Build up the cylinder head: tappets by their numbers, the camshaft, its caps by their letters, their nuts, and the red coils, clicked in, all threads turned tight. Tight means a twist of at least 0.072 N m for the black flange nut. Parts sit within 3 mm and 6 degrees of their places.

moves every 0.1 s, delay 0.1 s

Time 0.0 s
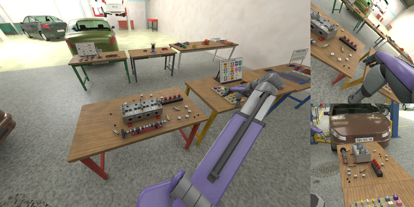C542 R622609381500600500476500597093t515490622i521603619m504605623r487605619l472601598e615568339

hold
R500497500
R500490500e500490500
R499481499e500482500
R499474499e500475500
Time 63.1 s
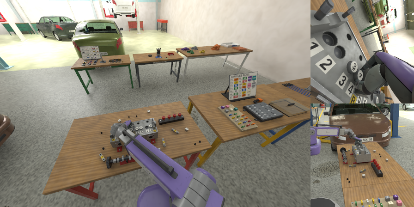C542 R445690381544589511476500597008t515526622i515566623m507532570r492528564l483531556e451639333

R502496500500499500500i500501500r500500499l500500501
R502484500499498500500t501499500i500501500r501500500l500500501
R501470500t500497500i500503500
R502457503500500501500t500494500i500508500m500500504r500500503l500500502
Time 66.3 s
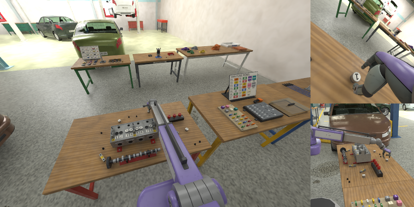C542 R479711462495600498475500597026t515516622i515579623m507536587r492532578l482532570e498655413

R501509499
Rt500504500i500493500
Rt499505500i500494499
Rt500503500i500498500
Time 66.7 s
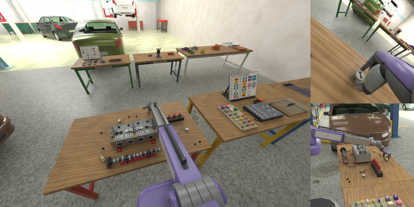C542 R479716462495600498475500597013t516525622i515569623m507536587r492532578l482532570e498659412

Rt500506498i501492499
Rt502518493i503479495m500499496r500499496l501500497
Rt503528488i505467489m500498496l502499496
Rt504531487i506466488m500498496r500499496
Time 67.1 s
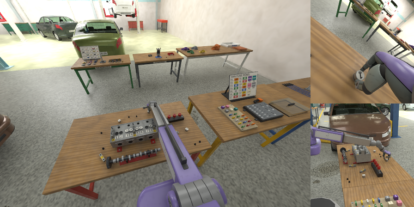C542 R479716462495600498475500597010t515526622i515566623m507536585r492531576l482532569e498659412

Rt503532486m500498496r500499496l502499496
Rt504532486m500498496r500499496l501499496
R500496499m500499496r500499496
R497485494m500499496r500499496l501499496
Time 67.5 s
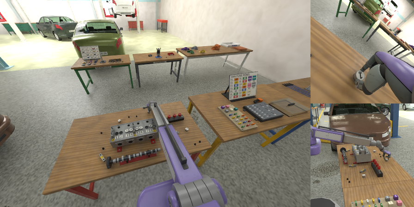C542 R479716462495600498475500597008t515527621i515566623m507533580r492530573l483530564e498659412

R492472487t504530487m500499496r500499496l501500497
R483464474i506467488m500499496r500499496l501500497
R475464464t503529488i506468489m500499496r500499496
R470468457t503528488i506469489m500499496r500499496l500501498
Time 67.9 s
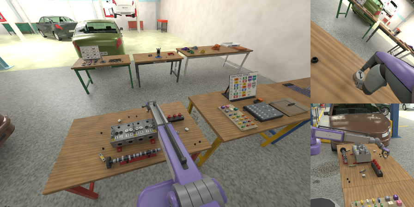C542 R474705455495600499475500597007t516527622i515566623m507532575r492529568l484530559e492649403

R469471456t503528489m500500497r500500496
R468475455t502527489i505470490m500500497
R468476454500500501500t503530488i506468489l500501499
R467477453t503531487i506467488m500501498r499501497
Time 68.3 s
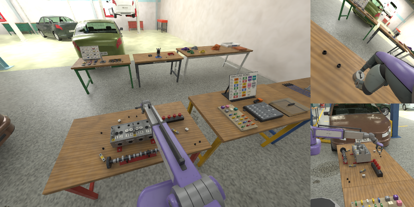C542 R461695437495600499476500597007t516527622i516566623m507532572r492528565l483531557e482639386

R468477453
R468478453t503529488i506469489
R468478453t502527489i505470490r500500499
R467478453t502526490i505471491
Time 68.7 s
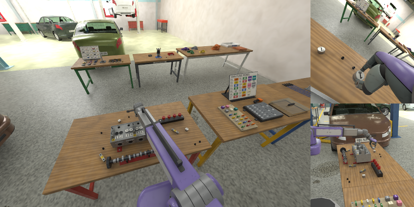C542 R448686419495600499476499597007t516527622i515566623m507533570r492529564l483531556e472632369

R467478453
R467479453
R467479453t503526490i505473491
R467481453t502525490i504475492
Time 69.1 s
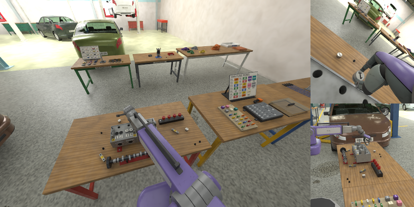C542 R434678400495600500476499597008t515526622i515565623m507533570r492529564l483531556e461625352

R467484452t502524491i504476493
R467488452t503526490i505473492
R469494455t504531487i506468489
R476505465499500500500i502468488
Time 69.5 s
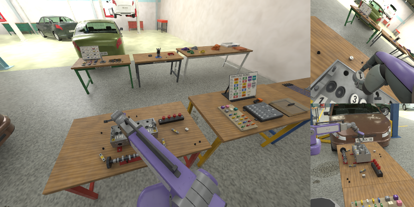C542 R420672381495600500476499597007t514526622i524564623m507533570r492529564l483531556e451621336

R485514478t507527489i496472489
R494512490t507525491i501475492
R498505496t506524491i503476493
Rt504530487i505471490
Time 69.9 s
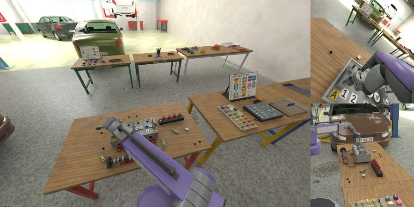C542 R415676373495600499476500597008t517526622i515565623m507533570r492529564l483531556e447625331

Rt502531487i505470489
Rt502529488i504471490
R502500501
R503502501500500499500t502531487i504468489
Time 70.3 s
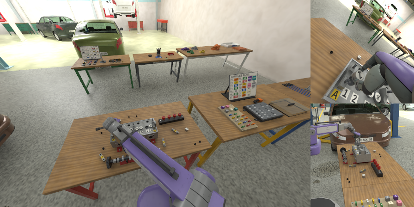C542 R414676373495600499476500597008t517526622i516565623m507533570r492529564l483531556e447625332

R503509501t502532486i506468488
R502518500
R502523500t502529488i505471490
R501522499t502527489i505473491
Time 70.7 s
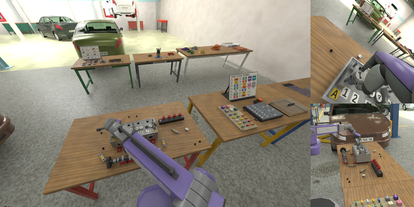C542 R415682374496600499476500597008t517526622i515565623m507533570r492529564l483531556e447630332

R501519500
R501516500t501527489
R501511500t501529488i505471490
Rt502532486i506468488
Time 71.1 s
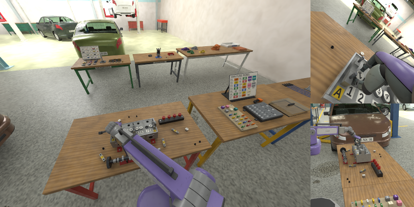C542 R415689374496600499476500597008t517526622i515565623m507533570r492529564l483531556e447636332

hold
hold
R502499500500501500500t501525490i504475492
R502499500500502500500t500509498i501491499
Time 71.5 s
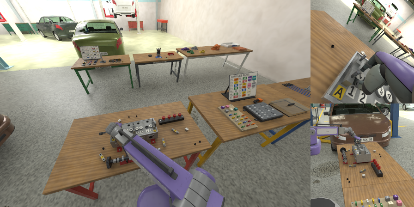C542 R415690374496600499476500597008t517526622i515565623m507533570r492529564l483531556e447636332

R501499500500501500500t500499500i500501500r500499500
R501496500500499500500r500500501
R501483500500498500500i500501500r500501500
R501467500t500500499i500501500r500500499
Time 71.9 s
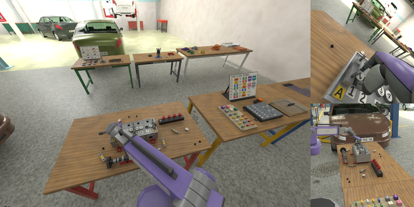C542 R415689374496600499476500597011t517524622i515567623m507533570r492529564l483531556e447634332

R500456505t500498500i500503500m500500501r499500500
R498456513t499495500i500507500m500500503r500500503l500500502
R493471528500500499500t499492500i500510500m500501510r500501506l500500508
R489490542t499491500i500511500m500501506l500500510
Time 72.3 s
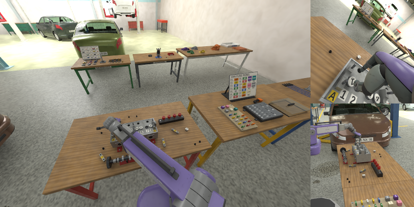C542 R414673377496600499476500597016t517521622i515571623m507533572r492529566l483531557e445622337

R487509552501500499500t499494500m499502510l500501510
R487520553t499497500m499502507r499500505
R488528552501500499500m500502507r499500505l500501505
R488531550m500501503r499500504
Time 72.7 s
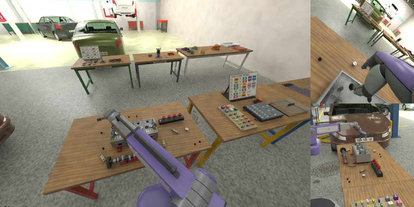C542 R409678397498600499476501597029t515514622i515581623m506535583r492530574l482532567e438627356

R488534548m500501503r500501503
R488537547501500500500l501501502
R490540543501500499500r500501501
R491542538
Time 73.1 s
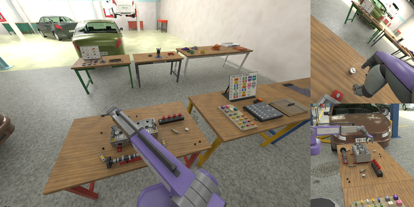C542 R405690414499600499476501597029t515514622i515581623m506536586r492531577l482532570e433636370

R494540527
R497534516
R499519506
R500507501
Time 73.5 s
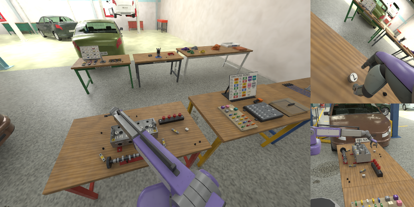C542 R402707426500600499476501597029t515514622i515581623m506536587r492531578l482532571e428651382

hold
hold
R501499499
R501500499t500501500
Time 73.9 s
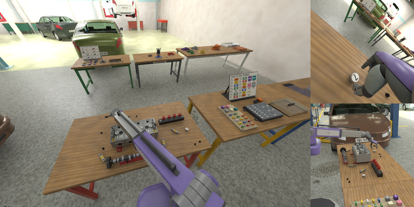C542 R401708427500600500476500597029t515514622i515581623m506536587r492531578l482532571e428652382

R501508500t500505500i500496500
R501516500501501500500t500508500i500493500
R501520500t500510500i500490500
R501517499t500508500i500490500
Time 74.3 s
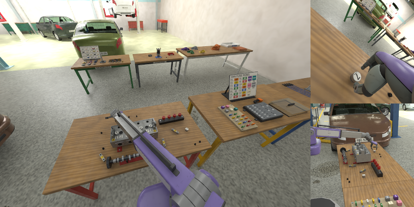C542 R401713427500600500476500597019t515521622i515574623m506536587r492531578l482532571e428657382

R502509500
Rt500504500i500493499
R501499499t500499500
Rt501510497i502487498m500500498r500500498l501500499
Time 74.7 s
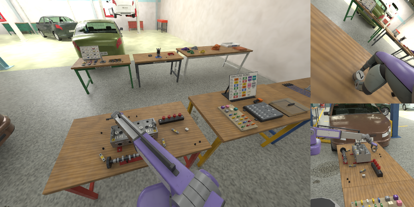C542 R402716427500600501476499597012t515524622i515567623m506536587r492531578l482532571e428659382

Rt502523492i504476494m500498496r500499496l501499496
Rt504532486i506468488m500498496l502499496
R501499500m500498496r500499496l502499496
Rt504533486i506467487m500498496r500499496l502500496
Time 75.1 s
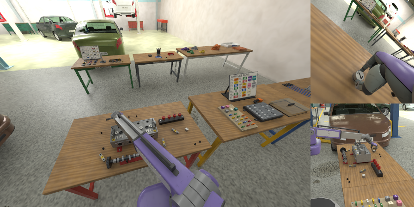C542 R401716427500600500476499597008t515526621i515565623m506534583r492530575l483531566e428659382

Rm500498496r500499496l501499496
R503492498m501499496r500499496l501499496
R506479497m501499496r500499496l501499496
R514467494m500499496r500499496
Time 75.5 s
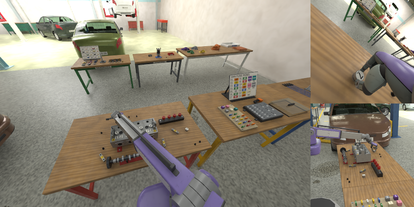C542 R402715426500600500476500597008t515526622i515565622m507533579r492529571l483530562e428659382

R524460490m500499496r500499496l500500497
R534460486m500499496r500499496
R539462484
R542467483m500500497r500500497l500501499
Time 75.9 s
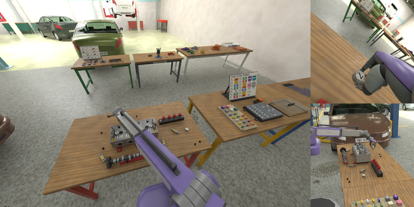C542 R414698422500600501476499597007t515526622i515565622m507532574r492528567l483530558e440644376

R544469482
R545471482
R546472482m500501498r500501497
R544474482
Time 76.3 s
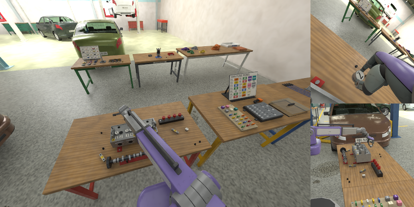C542 R431687415499600501476499597007t515526622i515565622m507532571r492528565l483531557e457633368

R544476482
R538481484
R530490488
R519496493
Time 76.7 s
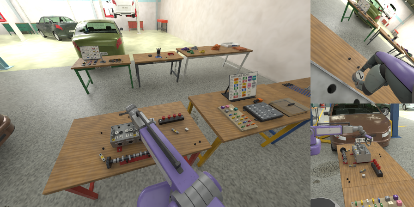C542 R446679408499600501476499597008t515526622i515565622m507533570r492529564l483531557e470627360

hold
hold
hold
hold
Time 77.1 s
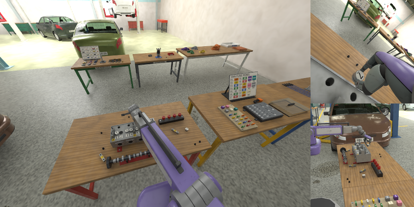C542 R448679408500600500476499597008t515526622i515565622m507533570r492529564l483531557e472627360

hold
B494494500
B483483501
R504497498500500500500 B472472501
B464464501
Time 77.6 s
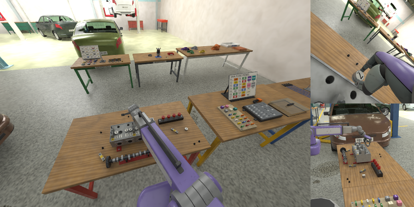C542 R449680407500600500476500597008t515526622i515565622m507533570r492529564l483531557e476627357

B461460501
B462460501
B467466501
B475475501
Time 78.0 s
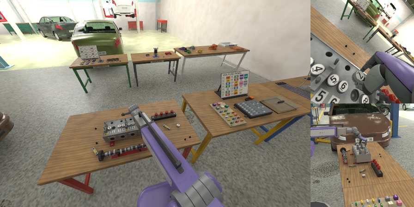C542 R448679408500600500476500597008t515526622i515565622m507533570r492529564l483531557e473627359

B486487501
hold
hold
hold
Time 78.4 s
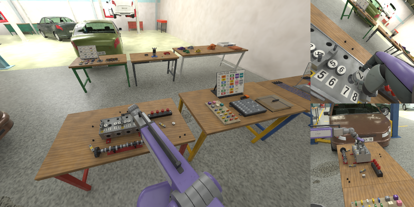C542 R448679408500600500476500597008t515526622i515565622m507533570r492529564l483531557e471627360

hold
hold
hold
R501500500
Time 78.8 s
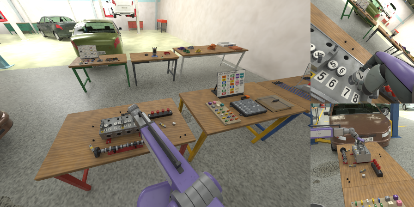C542 R448679408500600500476500597008t515526622i515565622m507533570r492529564l483531557e472627360

R503508500
R504516501
R504519501
R502518500
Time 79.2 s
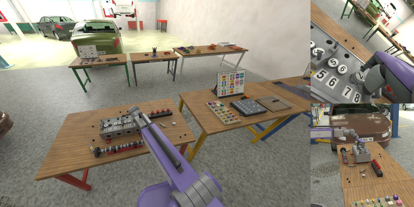C542 R449685408500600500476500597008t515526622i515565622m507533570r492529564l483531557e472632360

R501515499
R501513499
R502508500
hold
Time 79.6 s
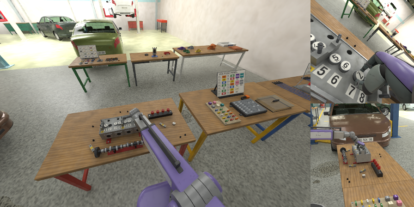C542 R449690408500600500476500597008t515526622i515565622m507533570r492529564l483531557e472636360

R501499499
hold
hold
hold
R501499500500502500500t502526490i504475492
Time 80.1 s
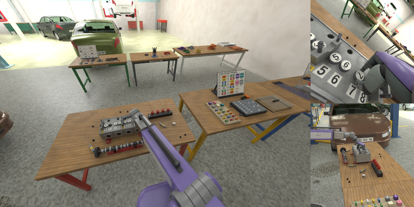C542 R449690408500600500476500597008t515526622i515565622m507533570r492529564l483531557e472636360

Rt500509498i501491499r500500499
Rt500499500i500501500r501500500
R502495499500498500500r499500500
R502482499t501499500r499500500
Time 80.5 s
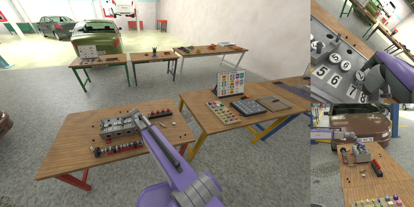C542 R449690408500600500477500597011t515524622i515567623m507533570r493529564l483531557e472636360

R504467500i500501500
R512455501t500498500i500503500
R524454502t500494500i500508500m500500504r500500503l500500503
R539465503t500492500i500511500m500501505r500501506l500500504
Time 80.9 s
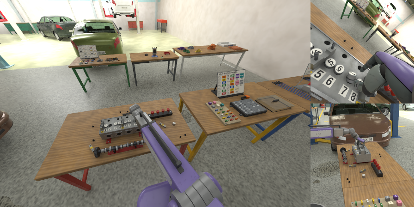C542 R452677408500600500476500597013t515523622i515568623m507533570r492529564l483531557e474627360

R550479504t500492500i500511500m499502511l500500509
R557494505m499501506
R559505505m500501504r499500506l500501507
R560514505m500501506r499500505l500501506
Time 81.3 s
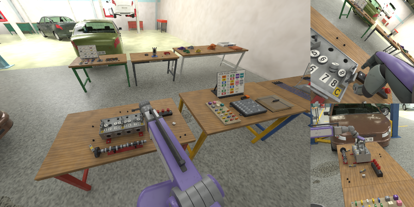C542 R474671410500600500476500597028t515514622i515580623m506534580r492530572l482531566e494620361

R560518505r499500504l500502505
R558520505r500501503l500501502
R557521505m500501503r500501502l501501502
R557522505m500501502
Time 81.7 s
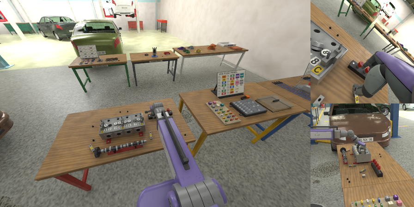C542 R497679412500600500476500597029t515514622i515581623m507535585r491531578l482532570e513627361

R557523505
R557523505
R556523505
R556524505
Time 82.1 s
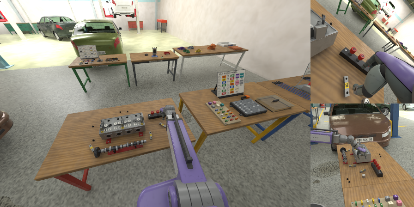C542 R520689414500600500476500597029t515514622i515581623m507536587r491531578l482532570e531635363

R555526505
R553529505
R550531504
R538529503
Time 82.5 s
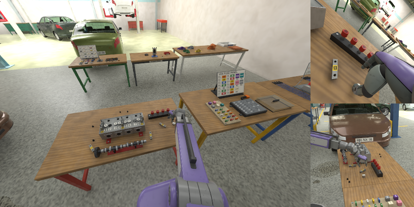C542 R541700416499600500476500597029t515514622i515581623m507536587r491531578l482532570e548644366

R526527502
R512517500
hold
hold
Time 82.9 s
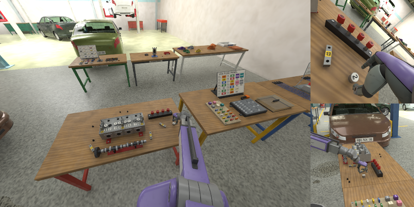C542 R548708417500600500476500597029t515514622i515581623m507536587r491531578l482532570e553650367

hold
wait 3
R499500500
hold
hold
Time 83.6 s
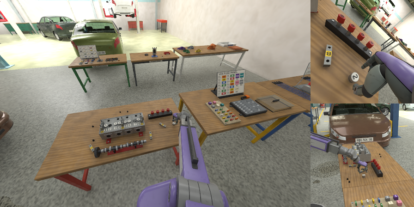C542 R547708417500600500476500597029t515514622i515581623m507536587r491531578l482532570e553650367

hold
R501508499t500503500i500501500
R501517500t500507500i500497500
R500520500t500510500i500494500
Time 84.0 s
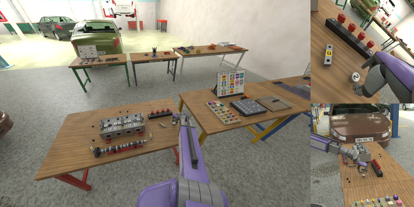C542 R547711417500600500476500597027t515516622i515580623m507536587r491531578l482532570e553653367

R500516500t500509500i500492500
R500510499t500506500i500493500
Rt500504500i500493500
Rt500505500i500492499
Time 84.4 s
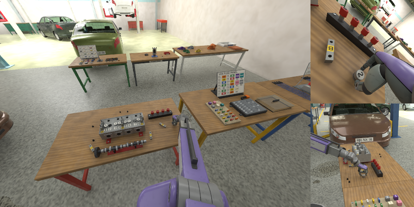C542 R547716417500600500476500597014t515525622i515571623m507536587r491531578l482532570e553657367

Rt500503500i500493499
Rt500500499i500497500
Rt501512496i502486498m500500498r500500498l501500499
Rt502525490i504474493m500498496r500499496l501499496
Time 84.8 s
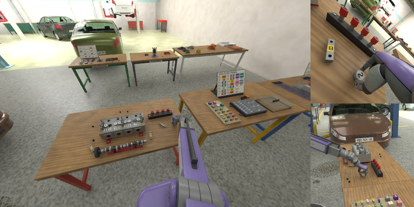C542 R547716417500600500476500597011t515526622i515568623m507536587r491531578l482532570e553657367

Rt504533486i506466488m500498496l502499496
Rm500498496r500499496l502499496
R500491500t504533486i506467488m500498496r500499496l502499496
R499475500m500498496r500499496l501499496
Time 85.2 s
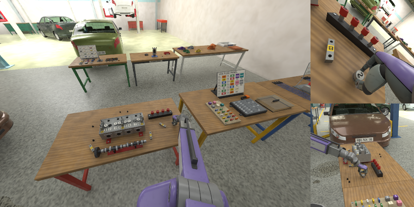C542 R547715417500600500476500597008t515527622i515565623m507534581r492530574l483531565e553657367

R497458499t504533485m500499496r500499496l501499496
R493446498m500499496r500499496l501500497
R488442497t504532486i506468488m500499496r500499496l501500497
R482443497m500499496r500499496l500500498
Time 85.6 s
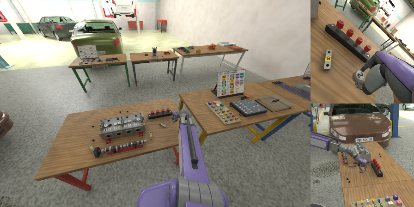C542 R545696417500600500476500597007t515527622i515566623m507532577r492529570l484530560e551641366

R474446496t504531487i506468489m500499496r500499496l500500498
R466450495
R458457493t504533485i506468488m500500497r500500496l500501499
R453465492t503530487i505469489l500501499
